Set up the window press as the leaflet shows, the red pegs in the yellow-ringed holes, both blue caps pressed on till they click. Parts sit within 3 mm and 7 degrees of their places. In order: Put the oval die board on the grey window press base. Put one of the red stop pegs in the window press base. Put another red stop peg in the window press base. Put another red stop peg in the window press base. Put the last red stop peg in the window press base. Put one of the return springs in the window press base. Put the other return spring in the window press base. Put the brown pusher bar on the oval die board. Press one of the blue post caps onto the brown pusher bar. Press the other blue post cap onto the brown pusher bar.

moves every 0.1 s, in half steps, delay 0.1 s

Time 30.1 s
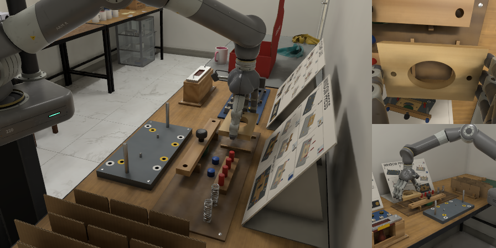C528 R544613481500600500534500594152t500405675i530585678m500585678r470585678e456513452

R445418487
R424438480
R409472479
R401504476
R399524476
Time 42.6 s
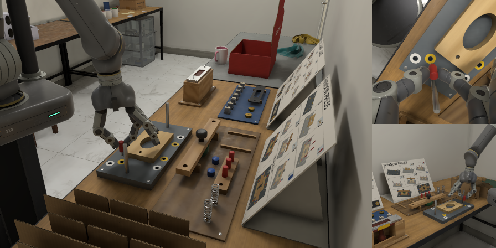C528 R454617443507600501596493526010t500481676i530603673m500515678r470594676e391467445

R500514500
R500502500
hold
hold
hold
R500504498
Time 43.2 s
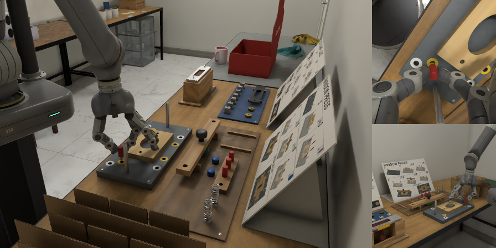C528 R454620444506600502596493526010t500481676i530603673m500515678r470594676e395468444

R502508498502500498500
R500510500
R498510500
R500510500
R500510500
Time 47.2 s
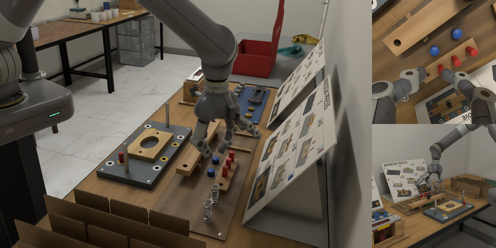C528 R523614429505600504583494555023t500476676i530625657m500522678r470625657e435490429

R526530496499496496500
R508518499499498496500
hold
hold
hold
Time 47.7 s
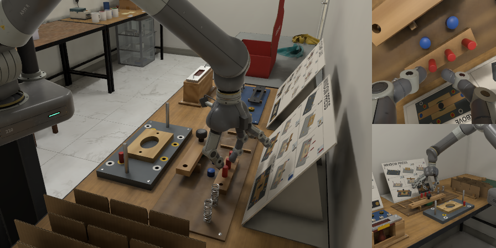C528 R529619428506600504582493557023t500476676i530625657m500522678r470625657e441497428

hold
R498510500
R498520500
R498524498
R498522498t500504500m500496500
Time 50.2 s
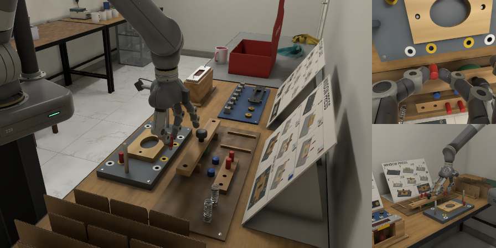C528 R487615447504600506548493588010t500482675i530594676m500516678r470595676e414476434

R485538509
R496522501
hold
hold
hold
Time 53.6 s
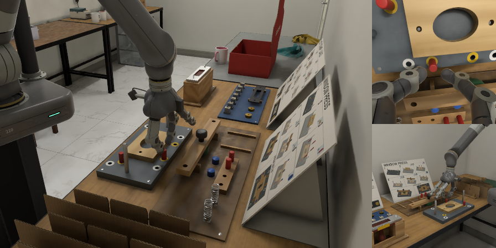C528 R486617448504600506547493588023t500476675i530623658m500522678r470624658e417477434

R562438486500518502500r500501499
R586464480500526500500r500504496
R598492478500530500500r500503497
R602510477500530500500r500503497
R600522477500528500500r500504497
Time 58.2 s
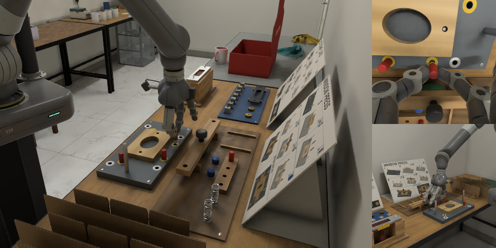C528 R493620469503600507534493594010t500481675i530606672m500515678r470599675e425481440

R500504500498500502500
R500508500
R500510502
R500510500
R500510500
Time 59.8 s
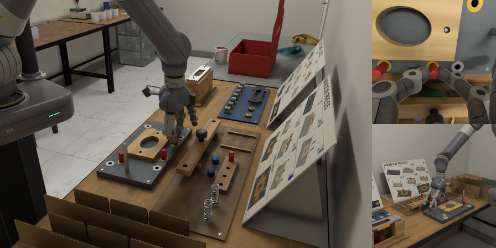C528 R493625469502600506534494594011t500481675i530604673m500515678r470599675e429484440

R500502500t500496500m500503500
Ri500499501m500503500
Ri500504497m500504500r500506497
Ri500510493r500514491
Rt500499500i500515489r500514491
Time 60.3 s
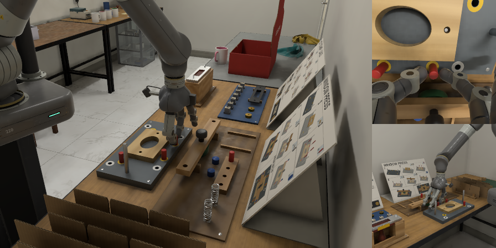C528 R493625469502600506534494594019t500477676i530606672m500520678r470600674e429484440

Ri500513490m500502500r500513491
Ri500506495m500501500r500513490
R500498500i500505496r500510492
R500490500r500507494
R500472500i500505496
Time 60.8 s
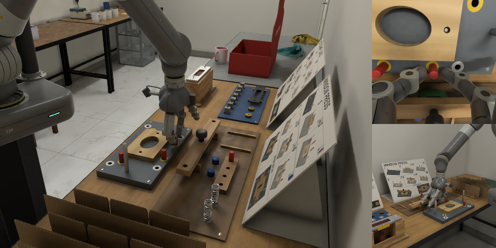C528 R493625469502600506534494594023t500476676i530617664m500522678r470621660e429484440

R505450495i500505496
R518430489i500504496r500501499
R539428479
R563444467i500504496
R582468456
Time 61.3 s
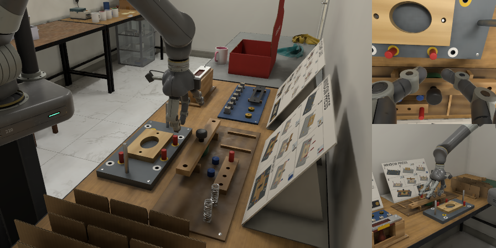C528 R497610467502600506534494594023t500476676i530621660m500522678r470624657e422480439

R591490450
R591506450
R589516451500500498500e559550486
R586526453
R576536459
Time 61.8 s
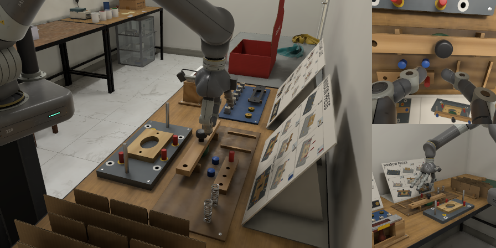C528 R524608453501600506534494594023t500476676i530622660m500522678r470625657e439494433

R560544468
R534544482
R513534494
R504516499
hold
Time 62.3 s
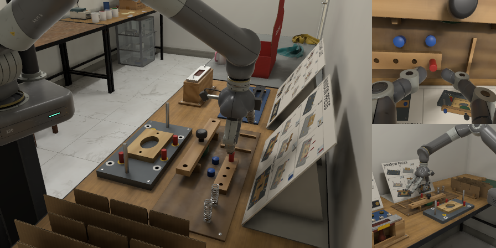C528 R535618447501600506534494594023t500476676i530622660m500522678r470625657e448503431

hold
hold
hold
R500510500502500500500
R498520500
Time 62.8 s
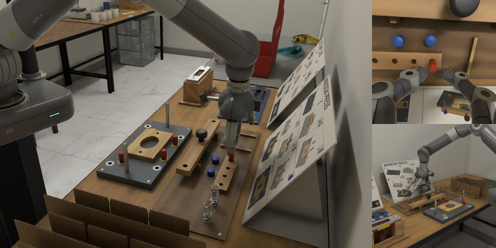C528 R535619447502600506534493594023t500476676i530622660m500522678r470625657e448503431

R500526498
R500522500t500504500i500503497m500496500
R498516500m500495500
R498508500t500504500
R500502500t500504500m500495500
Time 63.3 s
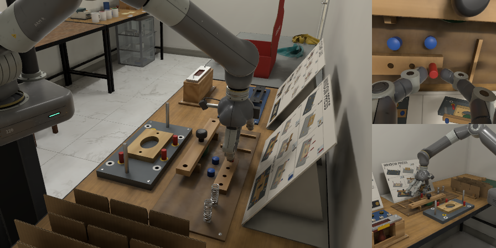C528 R535624447502600507534493594018t500478676i530621660m500519678r470625657e449505431

Rt500504500
R500500500t500503499i500503497m500495498r500499501
Rt500506498i500499500m500490496r500494505
R500498500t500508497i500495504m500486494r500493506
R500482500i500494505r500493506
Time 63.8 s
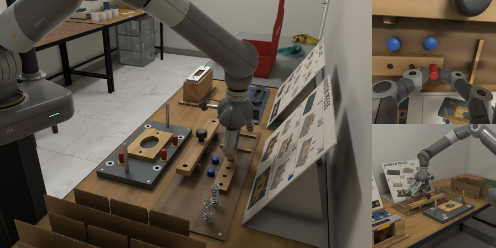C528 R535625447502600507534493594011t500481676i530616664m500515678r470620661e449506431

R498462500t500509497i500495504m500486495r500492506
R491436506500504498500i500496503r500492506
R482420511500510500500r500492506
R467422524500520500500i500497502r500492505
R453438534500530502500r500493505
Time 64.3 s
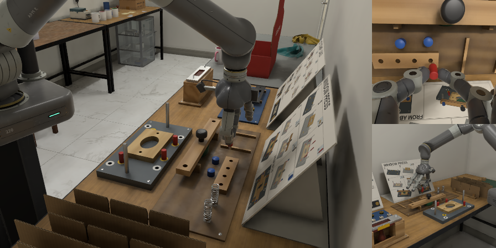C528 R532610449504600507539493592011t500481676i530610669m500515678r470611668e444498432

R446460539500534502500
R444476542500534502500i500499500r500496502
R444488542500534502500i500499501r500502499
R444496542500534502500i500497501r500503498
R444500540500534500500t500509496i500496502r500499500
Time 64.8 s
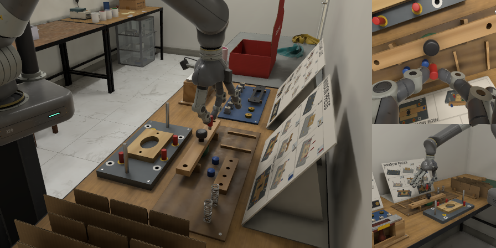C528 R517601460505600505567493574011t500481676i530608670m500515678r470605672e430485439

R444502540500534500500r500499500
R442502542500534502500i500495503r500498501
R444504542500534502500i500495503r500496502
R446504541500534500500
R444502542500534500500
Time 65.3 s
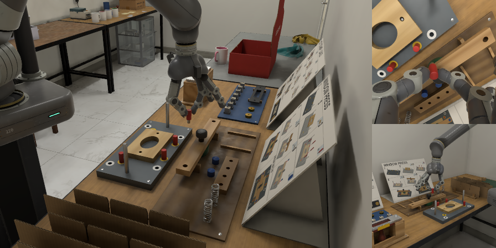C528 R500602473507600503589493544010t500482675i530600675m500515678r470601674e417476448

R442502542500532502500t500509497i500499500r500497501
R444504540500532502500
R444508540500534500500r500497501
R444512542500534502500i500498501r500496502
R444518542500534502500
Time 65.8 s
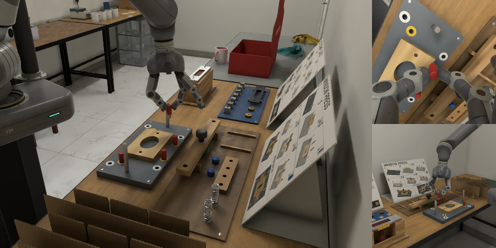C528 R484604484507600501599493513010t500482675i530598675m500515678r470597675e409473454

R446528539500534500500
R451544536500530500500
R461558531502524500500
R477556518502514500500
R489542506
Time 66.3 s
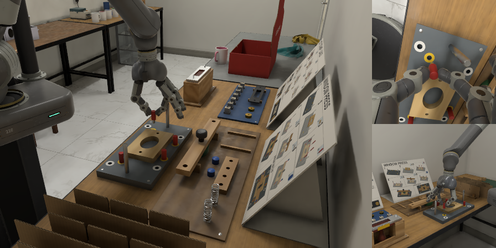C528 R472617493507600499599493488010t500482675i530596676m500515678r470594677e411474460

R496522501500502500500
hold
hold
hold
R500500500
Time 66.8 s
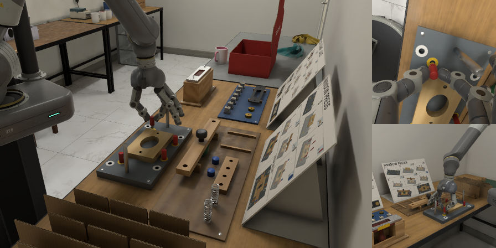C528 R472620493507600499599493487010t500482675i530596676m500515678r470594677e412475461

R500504498
R500506498502500498500
R500508498
R500510500
R500510500
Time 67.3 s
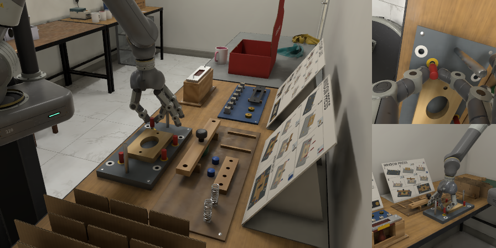C528 R472622493508600500599492487010t500482675i530596676m500515678r470594677e413475461

R500510500
R500510500
R500512500
R500512500
hold
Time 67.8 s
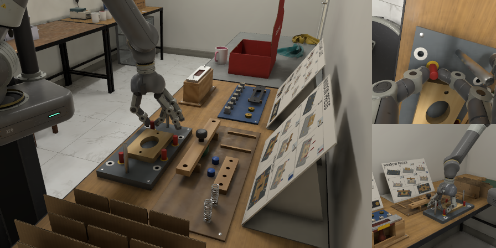C528 R472625493508600500599492487010t500482675i530596676m500515678r470594677e416477462

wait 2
Rt500506498i500499500m500491497
Rt500501499i500499500m500498499
Rt500499500i500501500m500501500
Rt500497500i500501500m500502500
Rt500496500m500503500
Rt500496500m500504500
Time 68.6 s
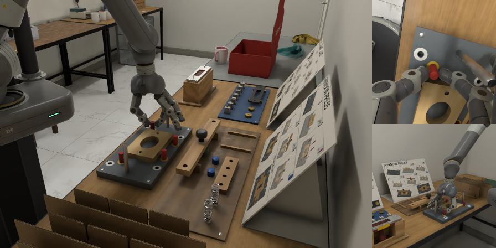C528 R472625493508600500599492487015t500479676i530597676m500518678r470594677e416477462

hold
Rt500499500
hold
Ri500499500
R500492500
R500474498
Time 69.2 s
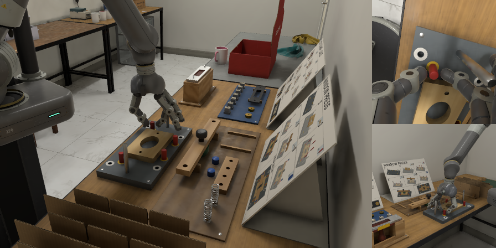C528 R472625493508600500599492487021t500476676i530596676m500521678r470594677e416477462

R505456491500498500500i500510495m500501500r500510495
R515442469500490500500t500499500i500517491r500517491
R529442444500482502500t500496500i500520488m500504500r500521487
R540458424500478502500i500517487r500519487
R546478413498474502500i500511491
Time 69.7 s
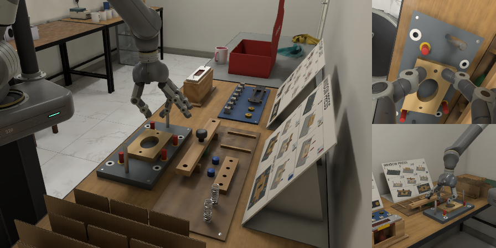C528 R478611481508600501600492499027t500474676i530616664m500524678r470616664e408472454

R550490409498472500500t500498500i500508493r500508493
R547496407500472500500i500509492m500501500r500504496
R547498407498472500500i500505496r500503497
R547500407498472500500i500504496r500505496
R550500409498472500500i500502498
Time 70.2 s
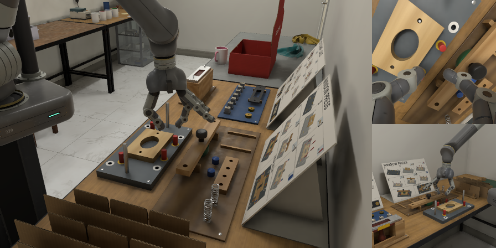C528 R490609458507600502597493524030t500472676i530623658m500526678r470621661e412474446

R547500407498472500500
R547498407498472500500r500501499
R547498407500472500500
R548500409500472500500
R547502407498472500500
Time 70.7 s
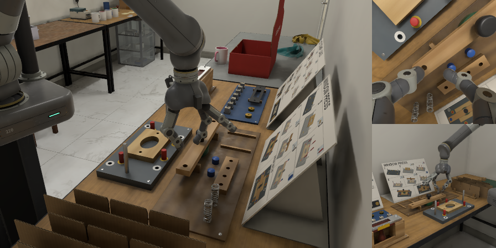C528 R504609433505600504587494549030t500472676i530625657m500526678r470625657e421480434

R547502407498472500500
R548506411498474500500
R545514416498476498500
R537522429500478498500
R523528454500486500500
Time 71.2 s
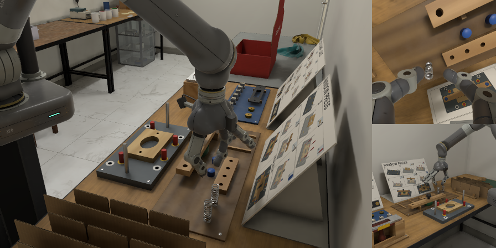C528 R518612407503600504570494572030t500472676i530625657m500526678r470625657e432492418

R512528476498494500500
R505516493498498498500
hold
hold
hold
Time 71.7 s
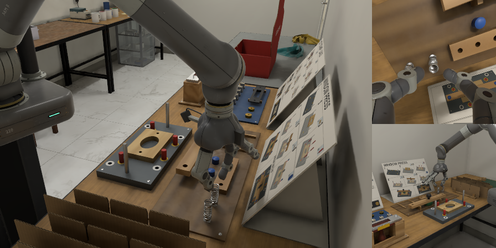C528 R519616403504600504567495574030t500472676i530625657m500526678r470625657e434495416

R500512502
R500524502m500499500
R500530500t500503499i500498502m500494498r500498501
R500526500t500503500i500500499m500496500r500500499
R500516500t500504500i500500499m500495500r500501499
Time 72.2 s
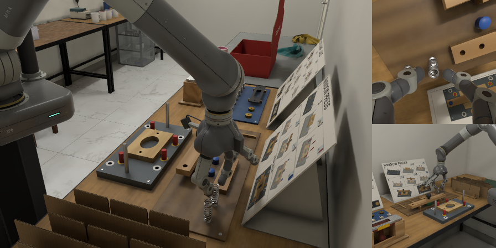C528 R520621404503600504568495574026t500473675i530624657m500523677r470623658e436497415

R500510500t500504501i500501499m500497501
Rt500504500m500495500
Rt500505500
Rt500501499m500498499
Rt500503499i500497503m500494498r500497503
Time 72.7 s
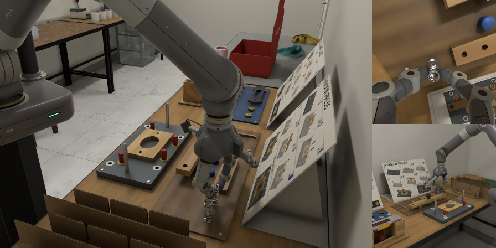C528 R520623404504600504568495574017t500478676i530625657m500518678r470625656e437498415

R500496500t500506498i500493506m500489496r500493506
R500480500t500507498i500493506m500488496r500493506
R499460504t500508498i500492506r500492506
R493436517i500492506r500492506
R487422535500498500500i500492506r500492506
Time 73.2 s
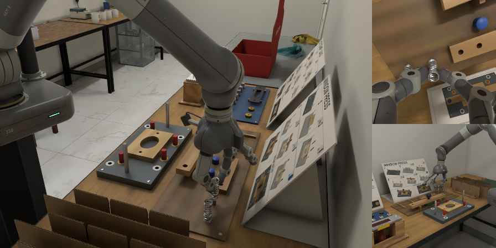C528 R519615405504600504567495574014t500479676i530615665m500517678r470615665e433494417

R478428560500496500500i500492505r500492505
R471444582500494502500i500492505r500492505
R467462593500494502500i500492505r500492505
R465474597500494502500i500492505r500492505
R466482599500492502500i500493504r500492504
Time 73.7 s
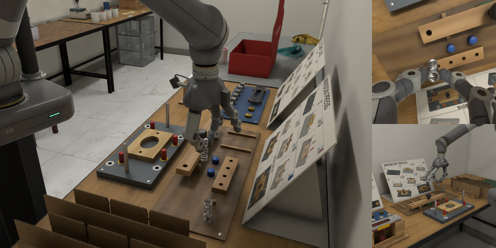C528 R511601427504600504564495577014t500479676i530603673m500517678r470603673e423482428

R466484601500492502500
R464484599500494500500
R464484599502494500500i500498501r500496501
R464484601502494502500
R464486601500492502500
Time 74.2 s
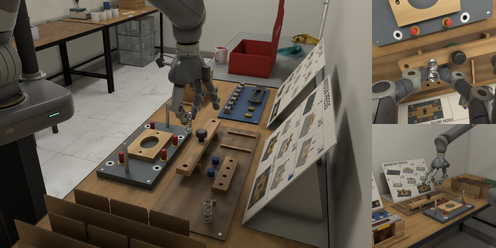C528 R502597452504600504559495581014t500479676i530598675m500517678r470595676e416477436

R464484599500492500500
R464484599502494500500
R464486599502494502500
R466488599500494502500
R467488595500494500500
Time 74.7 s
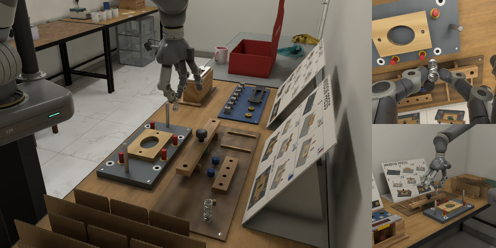C528 R492593481503600504554495584014t500479676i530598675m500517678r470594676e411473445

R468494588500494500500
R476506565502494502500
R486514539
R495510517
hold
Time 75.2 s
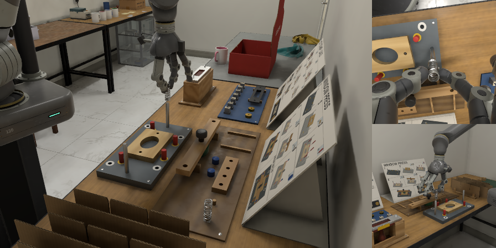C528 R485593499502600504550495586014t500479676i530598675m500517678r470594676e411474451

hold
hold
hold
R498502500
R498506500498500500500
R498512500
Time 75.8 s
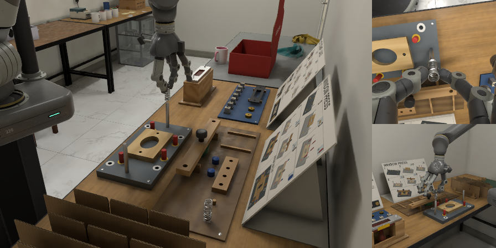C528 R485594499502600505550495586014t500479676i530598675m500517678r470594676e411474451

R500516500
R500532500
R498548500
R498564500
R500572500e539520514
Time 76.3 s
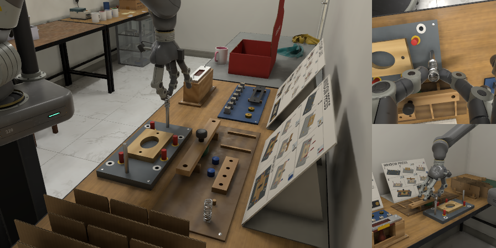C528 R485603499502600504550496586014t500479676i530598675m500517678r470594676e418477452

R500568500
R498556500
R498538498
R500522500
R500510500
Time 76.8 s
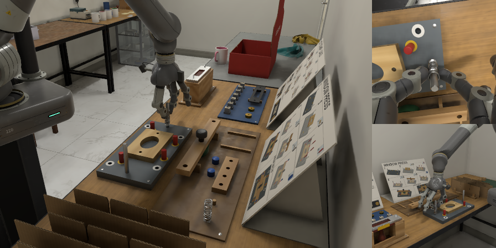C528 R485618499502600504550496586014t500479676i530598676m500517678r470594676e425481454

hold
hold
R498498500
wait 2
Rt500504498m500495498
R500500500t500501500m500499500
R500502500t500498500m500501500
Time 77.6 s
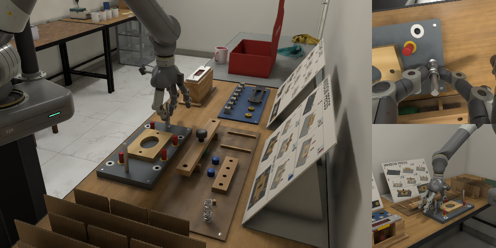C528 R485619499502600504550495586015t500479676i530598676m500517678r470594676e426481454

Rt500497500m500503500
Rt500496500m500504500
Rt500494500i500508496m500507500r500509496
Rt500496500i500516491r500519490
Ri500520487r500518490
